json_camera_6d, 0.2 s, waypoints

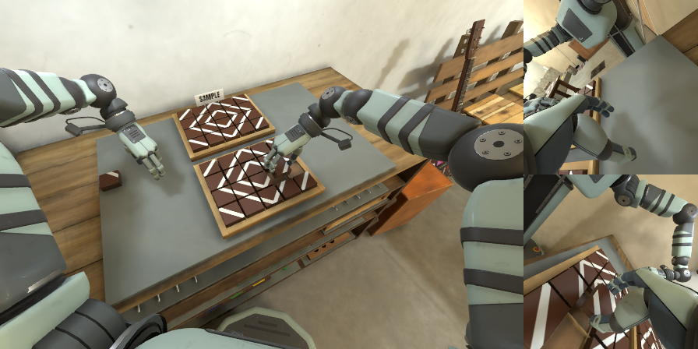R 50 -25 577, -22 60 77, -86 25 -44, 45, tips 13 10 105, 20 68 105, 5 68 105, -8 35 47. L -299 -17 571, -5 63 77, -81 -48 33, 65, tips 13 0 104, 20 -78 105, 5 -78 105, -9 -34 55. Base. Camera 522, 0 -62 -79
{"right": {"position": [0.050, -0.025, 0.577], "rotation": [0.453, 0.762, -0.464, -0.865, 0.248, -0.437], "gripper": 0.045, "thumb": [0.013, 0.010, 0.105], "index": [0.020, 0.068, 0.105], "middle": [0.005, 0.068, 0.105], "ring": [-0.008, 0.035, 0.047]}, "left": {"position": [-0.299, -0.017, 0.571], "rotation": [-0.579, 0.613, -0.538, -0.814, -0.476, 0.333], "gripper": 0.065, "thumb": [0.013, 0.000, 0.104], "index": [0.020, -0.078, 0.105], "middle": [0.005, -0.078, 0.105], "ring": [-0.009, -0.034, 0.055]}, "base": [0.000, 0.000, 0.000]}

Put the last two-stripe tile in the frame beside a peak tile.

{"right": {"position": [0.051, -0.024, 0.577], "rotation": [0.445, 0.764, -0.468, -0.869, 0.242, -0.431], "gripper": 0.031, "thumb": [0.014, 0.026, 0.103], "index": [0.019, 0.059, 0.104], "middle": [0.005, 0.059, 0.104], "ring": [-0.008, 0.035, 0.048]}, "left": {"position": [-0.409, -0.011, 0.578], "rotation": [-0.845, 0.413, -0.340, -0.535, -0.663, 0.523], "gripper": 0.065, "thumb": [0.013, 0.000, 0.104], "index": [0.020, -0.078, 0.105], "middle": [0.005, -0.078, 0.105], "ring": [-0.009, -0.034, 0.056]}, "base": [0.000, 0.000, -0.001]}
